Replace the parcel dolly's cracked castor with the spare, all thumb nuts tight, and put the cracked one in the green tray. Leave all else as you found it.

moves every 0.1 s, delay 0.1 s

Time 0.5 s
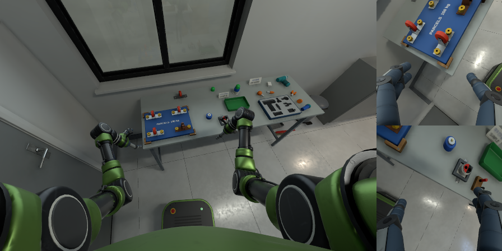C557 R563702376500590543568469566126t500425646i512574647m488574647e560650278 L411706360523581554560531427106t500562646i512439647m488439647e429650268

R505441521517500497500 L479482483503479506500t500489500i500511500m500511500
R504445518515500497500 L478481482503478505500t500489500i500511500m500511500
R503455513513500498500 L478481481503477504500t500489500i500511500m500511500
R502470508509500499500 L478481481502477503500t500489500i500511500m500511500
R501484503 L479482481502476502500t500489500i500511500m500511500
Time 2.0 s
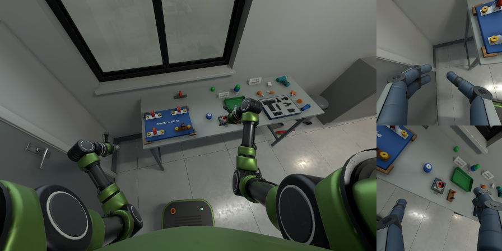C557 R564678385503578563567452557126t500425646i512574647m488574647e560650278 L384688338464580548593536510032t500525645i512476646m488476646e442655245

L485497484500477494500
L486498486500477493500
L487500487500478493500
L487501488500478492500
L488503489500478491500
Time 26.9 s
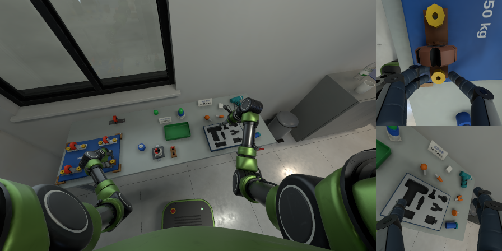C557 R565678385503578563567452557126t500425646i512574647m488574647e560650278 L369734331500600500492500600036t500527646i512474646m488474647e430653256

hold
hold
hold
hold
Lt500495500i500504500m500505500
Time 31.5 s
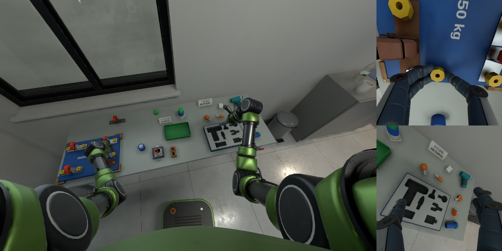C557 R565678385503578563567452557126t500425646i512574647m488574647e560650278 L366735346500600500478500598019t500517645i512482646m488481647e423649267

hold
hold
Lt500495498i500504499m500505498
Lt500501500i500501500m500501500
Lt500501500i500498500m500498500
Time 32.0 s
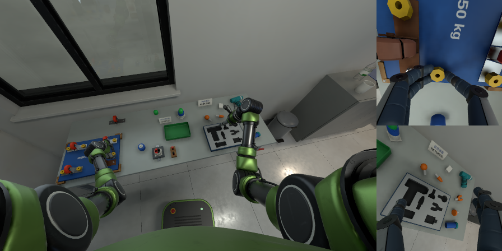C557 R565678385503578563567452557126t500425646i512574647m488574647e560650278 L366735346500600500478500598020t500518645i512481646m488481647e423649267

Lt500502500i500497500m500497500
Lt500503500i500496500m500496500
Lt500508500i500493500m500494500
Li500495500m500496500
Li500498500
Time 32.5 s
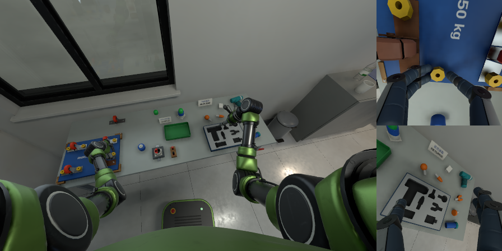C557 R565678385503578563567452557126t500425646i512574647m488574647e560650278 L366735346500600500478500598032t500524646i512475646m488475647e423649267

hold
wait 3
L501493499
L501484499
L500471499
L500456499
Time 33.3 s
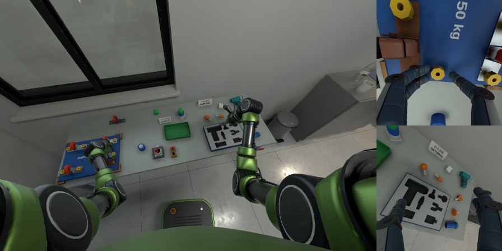C557 R565678385503578563567452557126t500425646i512574647m488574647e560650278 L367733346500600500478500598036t500527646i512474646m488474647e424649266

L494452493500504500500
L484458483500510500500
L474471474500516500500
L467484468500520500500
L464493465500522500500
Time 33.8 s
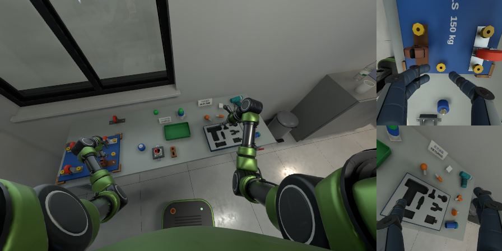C557 R564678385503578563567452557126t500425646i512574647m488574647e559650278 L362717342499600500487500599036t500527646i512475646m488474647e424651263

L463498464500522499500
L467508467500520499500
L473523473500516500500
L482536481500511500500
L491541489
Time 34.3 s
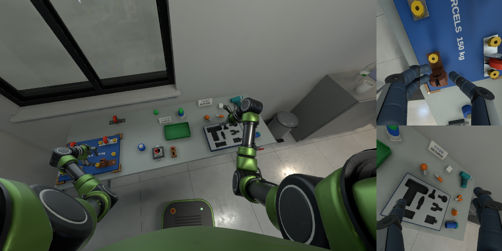C557 R565678385503578563567452557126t500425646i512574647m488574647e560650278 L348719329500600501516499599036t500527646i512475646m488474647e415648262

L497538495
L500530498
L500520499500501501500
hold
hold
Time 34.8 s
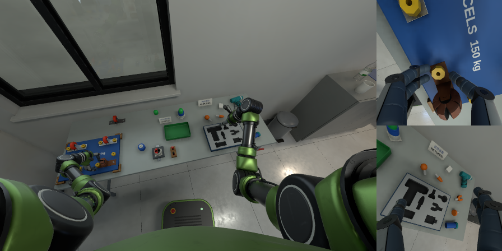C557 R565678385503578563567452557126t500425646i512574647m488574647e560650278 L346733326500600500522500598036t500527646i512475646m488474647e409645265

L501500499
hold
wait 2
Lt500496500i500503501m500505500
Lt500495500i500504501m500506500
Lt500495500i500505500m500506500
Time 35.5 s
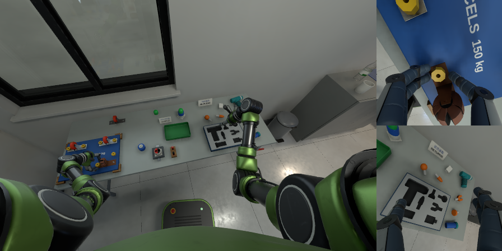C557 R565678385503578563567452557126t500425646i512574647m488574647e560650278 L346735326500600500522500598032t500525646i512476647m488476647e409645265

Lt500495500i500506500m500506500
Lt500495500i500506500m500506500
Lt500495500i500506500m500506500
Lt500498500i500506500m500501499
Lt500494498i500505498m500506498
Lt500482492i500513494m500515494
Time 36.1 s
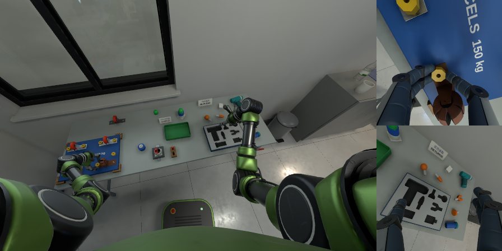C557 R565678385503578563567452557126t500425646i512574647m488574647e560650278 L346735326500600500522500598020t500519646i512483648m488482647e409645265

Lt500477489i500517492m500520492
L500498499500498500500
L500498499500492500500i500517493
L500498499500485500500
L500498500500480500500
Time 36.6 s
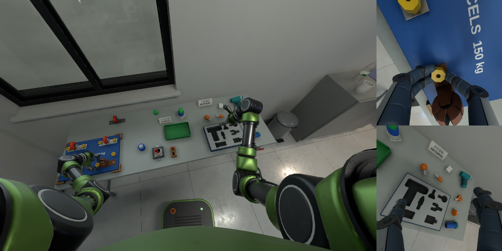C557 R565678385503578563567452557126t500425646i512574647m488574647e560650278 L346735326500600500517500598016t500517645i512485646m488484647e409645265

L500498499500478500500t500477489i500519492m500521491
L500498499500477500500t500474487i500521491m500523490
L501498499501476500500t500471484i500523489m500525488
L501498499501476501500
L501498499501476501500t500472485
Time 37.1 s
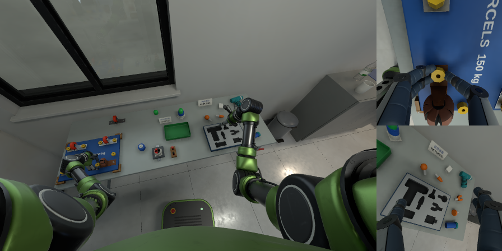C557 R565678385503578563567452557126t500425646i512574647m488574647e560650278 L345735326500600500486500599015t500517644i512485646m488484646e414647263

L500498499500476500500
L500498499500476500500
L500498499500476500500
L500498499500478501500t500474487i500521491m500523490
L500498499501484501500t500480491i500516493m500519493
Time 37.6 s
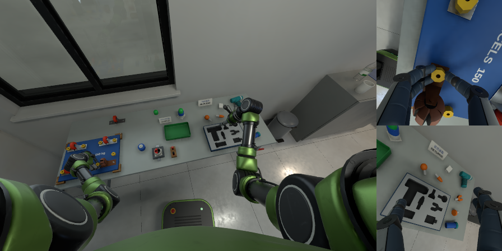C557 R565678385503578563567452557126t500425646i512574647m488574647e560650278 L345735326500600500454501589015t500517644i512485646m488484646e418649262

Lm500518493
hold
L501498499500499500500
hold
hold
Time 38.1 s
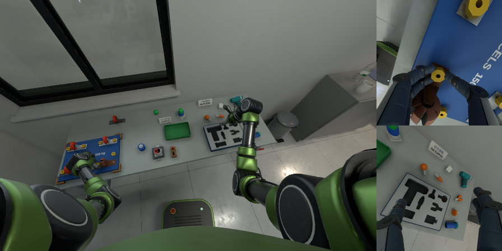C557 R565678385503578563567452557126t500425646i512574647m488574647e560650278 L345735326500600500445500583016t500517644i512485646m488484647e419650261

hold
Lt500490496i500509497m500510497
Lt500501500i500501500m500501500
Lt500501500i500499500m500499500
Lt500502500i500497500m500497500
Lt500503500i500496500m500496500
Lt500507500i500491500m500491500
Li500491499m500492499
Li500494500m500495500
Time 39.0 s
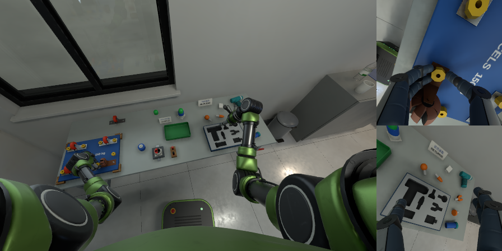C557 R565678385503578563567452557126t500425646i512574647m488574647e560650278 L345734326500600500445500583027t500523645i512479647m488478647e419650261

Li500498500m500499500
hold
L501499498500503500500
L502500497500507500500t500500501
L502500496500513500500
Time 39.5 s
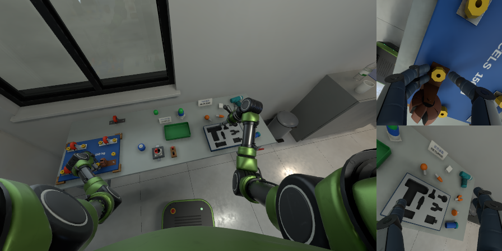C557 R565678385503578563567452557126t500425646i512574647m488574647e560650278 L345734326500600500446500584036t500527645i512474646m488474647e419650261

L502500495500518500500
L502499495500522500500
L501499494500524500500
L498499492500520500500
L493500489
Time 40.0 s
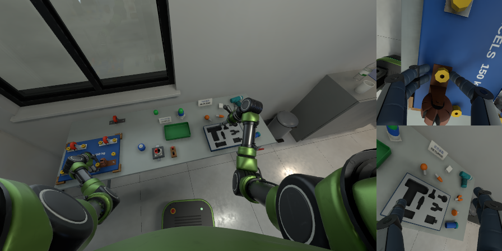C557 R565678385503578563567452557126t500425646i512574647m488574647e560650278 L346735324500600500471500596037t500527646i512474646m488474647e418649261

L491500484t500499499
L492499480500502500500
L498499476t500496499
L507499474t500494499
L517500480t500493498
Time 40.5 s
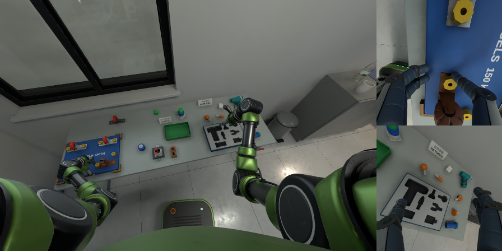C557 R565678385503578563567452557126t500425646i512574647m488574647e560650278 L343734318499600500479500598041t500532646i512474646m488474647e416649259

L525500491500500499500t500493499
L526499504t500495499
L522499515
L512500522t500503501
L503500525t500506502
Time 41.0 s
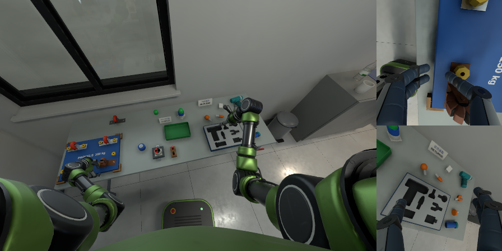C556 R564678385503578563567452557126t500425646i512574647m488574647e559650279 L350734317500600500478500598028t500519643i512474646m488474647e423652256

L493500522t500510503
L482500516t500513503
L477499505t500512502
L476498495t500508501
L482499485
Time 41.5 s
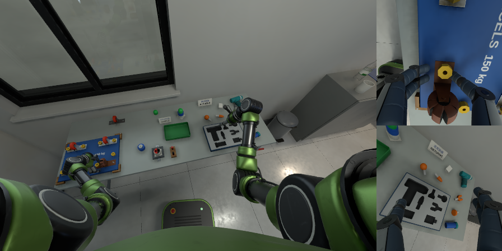C557 R564678385503578563567452557126t500425646i512574647m488574647e559650278 L346735323500600500479500598040t500531646i512474646m488474647e418649260

L489499480
L497498477t500498500
L507498476t500496500
L517499482t500493499
L525500492t500491499
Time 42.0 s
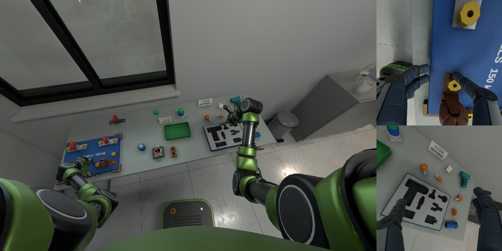C557 R565678385503578563567452557126t500425646i512574647m488574647e560650278 L343734316500600500478500598043t500534647i512474646m488474647e417650258

L527500505t500492499
L526500515t500495499
L515499522t500502500
L504500526t500506501
L493500523t500509502
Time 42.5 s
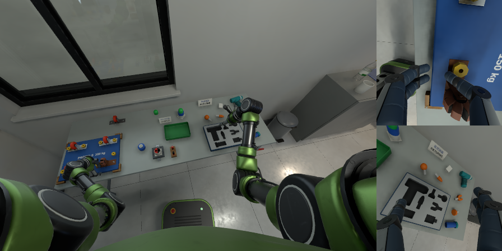C556 R564678385503578563567452557126t500425646i512574647m488574647e559650279 L351734319500600500478500598028t500519643i512474646m488474647e423652257

L482499517t500511503
L477499506t500510502
L476498495t500507501
L482499485
L489498480
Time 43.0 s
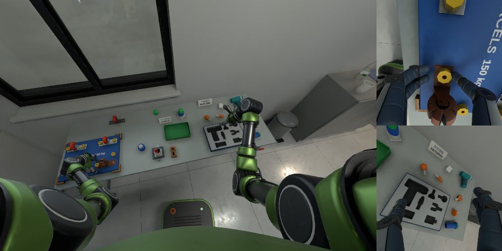C557 R565678385503578563567452557126t500425646i512574647m488574647e560650278 L345734322500600500479500598041t500532646i512474646m488474647e417649260

L497498477t500498500
L507498477t500495500
L516499482t500492499
L525499492t500491499
L527500504t500492499
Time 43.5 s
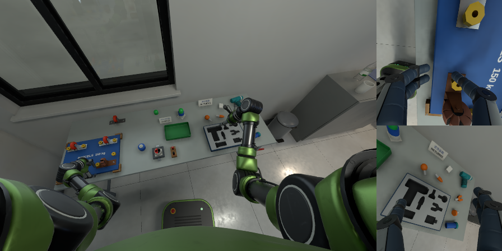C557 R565678385503578563567452557126t500425646i512574647m488574647e560650278 L344734315499600500478500597041t500531646i512474646m488474647e419650257

L525499515t500496499
L514499523
L504500526t500505501
L493500523t500508502
L482500516t500511503
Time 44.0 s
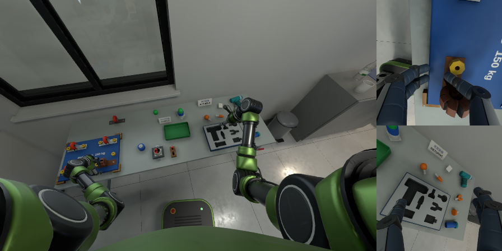C556 R564678385503578563567452557126t500425646i512574647m488574647e559650279 L351734321500600500478500598027t500518643i512474646m488474647e422651257

L477499506t500511503
L475498495t500509502
L481499486
L488499480
L497498477t500498499
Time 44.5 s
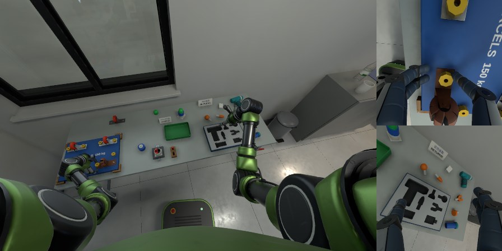C557 R565678385503578563567452557126t500425646i512574647m488574647e560650278 L344734321500600500479500598042t500533647i512474646m488474647e417649260

L507498477t500495499
L517499482t500493499
L525499493t500491499
L527500505t500492499
L524500516
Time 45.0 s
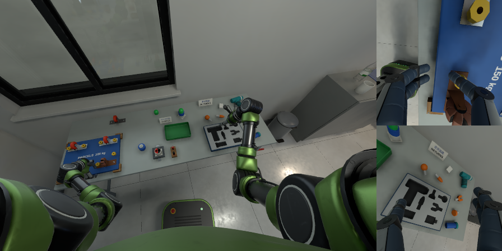C556 R565678385503578563567452557126t500425646i512574647m488574647e560650278 L347734315500600500477500597033t500524645i512474646m488474647e421651256

L514500523
L504500526t500506501
L493500523t500509502
L482499516t500512502
L479499510t500511502
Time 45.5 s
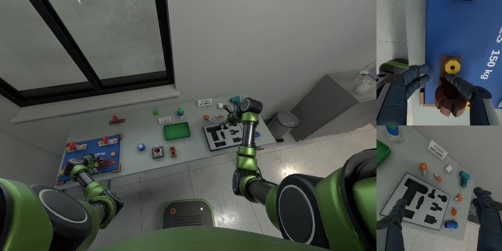C557 R564678385503578563567452557126t500425646i512574647m488574647e559650279 L350734322501600500479501598031t500522644i512474646m488474647e421651258

L482498506t500508501
L491499504t500503501
Lt500499500
L501498502t500496500
hold
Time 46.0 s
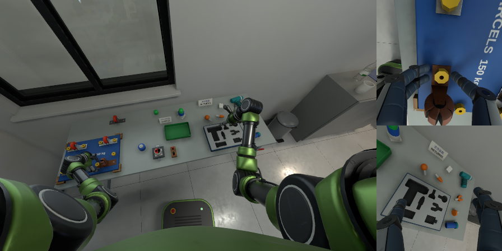C557 R565678385503578563567452557126t500425646i512574647m488574647e560650278 L346734325500600500478500598040t500531646i512474646m488474647e417649262

hold
hold
L510499500
L519499498
L524499491
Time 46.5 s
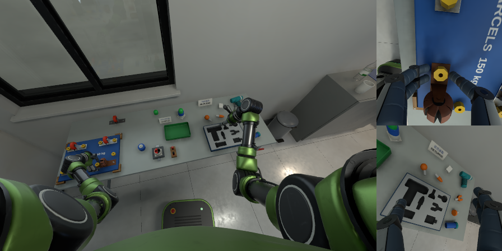C557 R565678385503578563567452557126t500425646i512574647m488574647e560650278 L347734325500600500478500598037t500528646i512474646m488474647e417649261

L523499483
L515499475
L507499473
L498500484
L492500499
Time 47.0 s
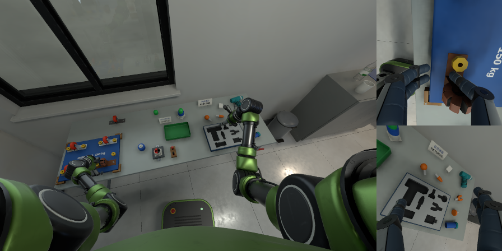C557 R564678385503578563567452557126t500425646i512574647m488574647e559650278 L353733318500600500478500598037t500528646i512474646m488474647e425652255

L491500512
L492499519
L486499519
L481499514t500504500
L478499504t500504500
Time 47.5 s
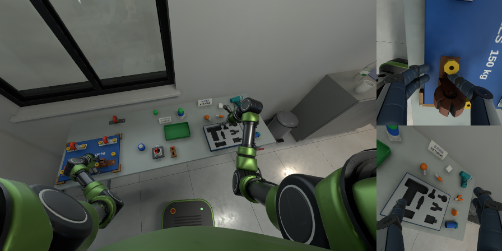C557 R564678385503578563567452557126t500425646i512574647m488574647e559650278 L350734323500600500479500598034t500525645i512474646m488474647e421651258

L478498494
L483499485
L487498481t500498500
L489499482t500496500
L490500488t500494499
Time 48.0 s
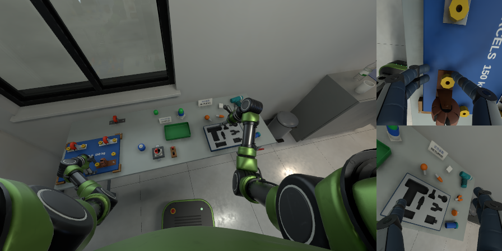C557 R565678385503578563567452557126t500425646i512574647m488574647e560650278 L343733320500600500479500598042t500533646i512474646m488474647e416649260

L494500503t500493499
L500499518t500497500
L511499525
L521499522t500501500
L530499511
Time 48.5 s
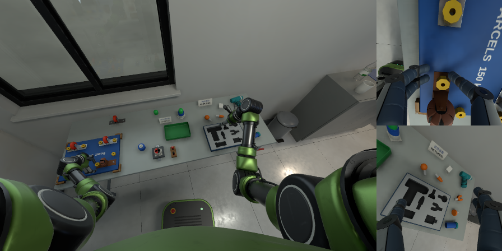C557 R565678385503578563567452557126t500425646i512574647m488574647e560650278 L342734324500600500478500598036t500526646i512474646m488474647e414648262

L531498500
L518498494
L502499493
L489500495
L483500496
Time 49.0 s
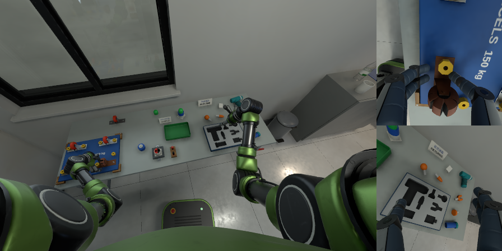C556 R564678385503578563567452557126t500425646i512574647m488574647e559650278 L349733324500600500478500598036t500527645i512474646m488474647e420650260

L483500493
L484499488
L489499484t500498500
L492499482
L493499484t500496500
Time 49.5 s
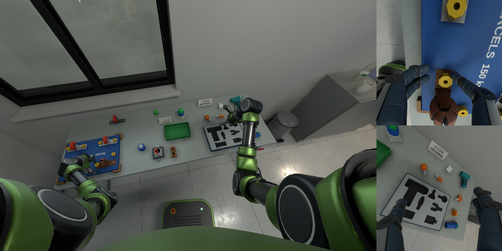C557 R565678385503578563567452557126t500425646i512574647m488574647e560650278 L343733321500600500478500598040t500531646i512474646m488474647e416649260

L493500489500501500500t500495499
L494500505500508500500t500496499
L498499520500514500500t500499500
L508498526500513500500t500501500
L518498522500508500500
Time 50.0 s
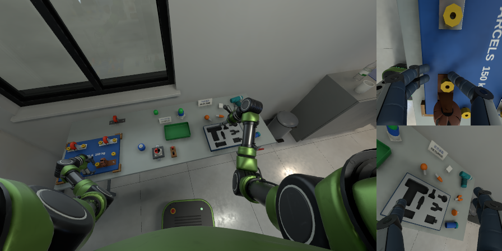C557 R565678385503578563567452557126t500425646i512574647m488574647e560650278 L341734322500600500488500599035t500526645i512474646m488474647e412647262

L518498512
L512498505
hold
hold
hold
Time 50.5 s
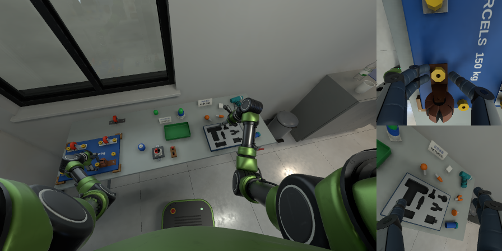C557 R565678385503578563567452557126t500425646i512574647m488574647e560650278 L345733326500600500492500600036t500527645i512474646m488474647e414647263

hold
hold
Lt500496500i500504500m500505500
Lt500495500i500505500m500506500
Li500505500m500506500
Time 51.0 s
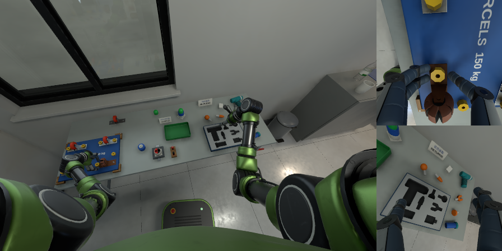C557 R565678385503578563567452557126t500425646i512574647m488574647e560650278 L345733326500600500492500600032t500525645i512475646m488476647e414647263

Lt500495500i500505500m500506500
Lt500495500i500505500m500506500
Lt500495500i500505500m500503500
Lt500501500i500505500m500500499
Lt500499500i500501500m500503499
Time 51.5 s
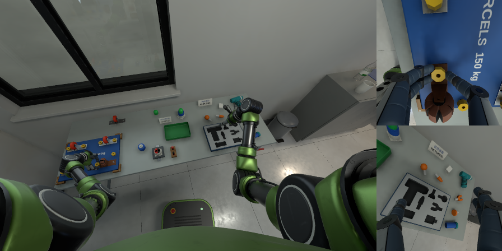C557 R565678385503578563567452557126t500425646i512574647m488574647e560650278 L345733326500600500492500600021t500519646i512482647m488481647e414647263

Lt500495498i500503499m500506498
Lt500491497i500505498m500509498
L501499499500499500500m500508498
L500498499500492500500
L500499499500484500500
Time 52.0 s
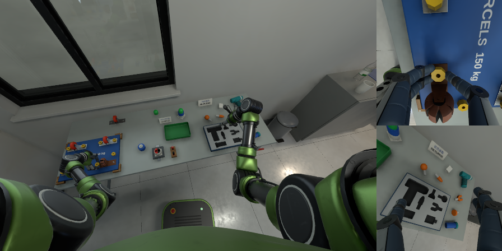C557 R565678385503578563567452557126t500425646i512574647m488574647e560650278 L345733326500600500491500600018t500518645i512483647m488482647e414647263

L500499499500478500500
L501499499501476501500
L501499499501476501500
L500498500500475501500
L500498499500475500500
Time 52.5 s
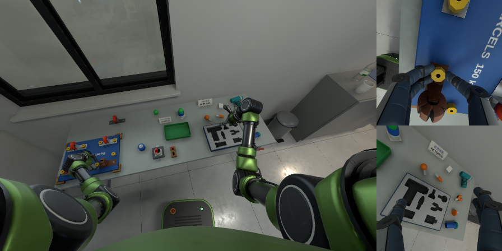C557 R565678385503578563567452557126t500425646i512574647m488574647e560650278 L345733326500600500461500592018t500518645i512483647m488483647e418649262

L500497500500476500500
L500495499501482500500
L500493500500489501500
L501494499
hold
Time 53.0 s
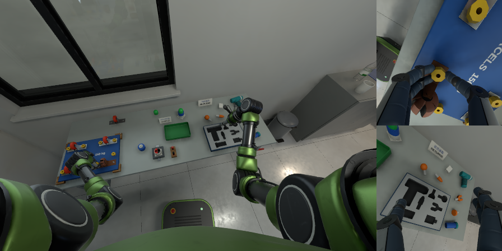C557 R565678385503578563567452557126t500425646i512574647m488574647e560650278 L345732326500600500438500579018t500518645i512483647m488483647e420650261

hold
hold
L500499501500503500500
L499499503500507500500
L499498506501512500500
L498498508500516500500
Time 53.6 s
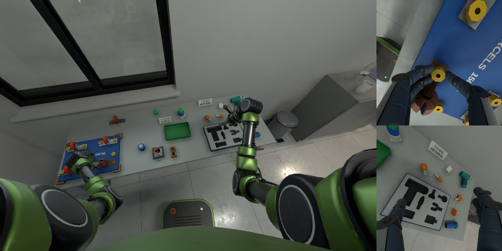C557 R565678385503578563567452557126t500425646i512574647m488574647e560650278 L345731327500600500440500580018t500518645i512483647m488483647e420650261

L498498510500519500500
L497497512500521500500
L498498512501521499500
L497498515501520500500
L496502520501516500500
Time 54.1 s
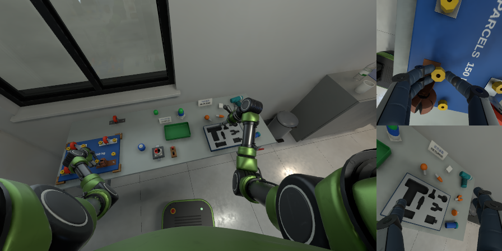C557 R565678385503578563567452557126t500425646i512574647m488574647e560650278 L344731331500600500463500593018t500518645i512483647m488483647e416648264

L495505525500512500500
L496509522
L497511516
L499509508i500506498
hold
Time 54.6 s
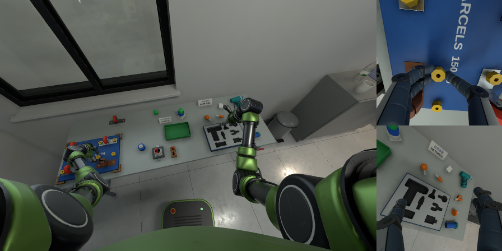C557 R565678385503578563567452557126t500425646i512574647m488574647e560650278 L342734340500600500478500598018t500518645i512483647m488483647e407642273

hold
hold
hold
hold
Lt500497499i500503499m500504499
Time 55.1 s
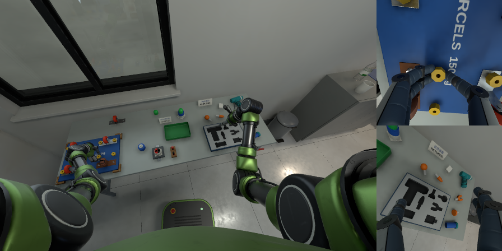C557 R565678385503578563567452557126t500425646i512574647m488574647e560650278 L342735341500600500478500598018t500518645i512483646m488483647e405640274

Lt500499500i500501500m500501500
Lt500501500i500498500m500498500
Lt500503500i500497500m500497500
L501499500t500504500i500496500m500496500
Lt500508500i500492500m500491500
Lt500509500i500490500m500490499
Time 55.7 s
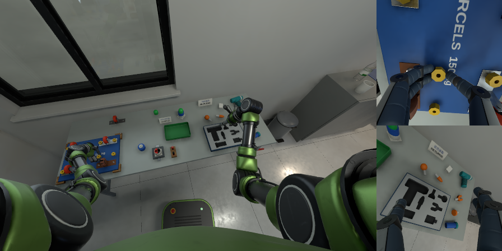C557 R565678385503578563567452557126t500425646i512574647m488574647e560650278 L342735341500600500478500598025t500521645i512480647m488480647e405640274

Lt500507500
hold
hold
Lt500501500
hold
L501492499
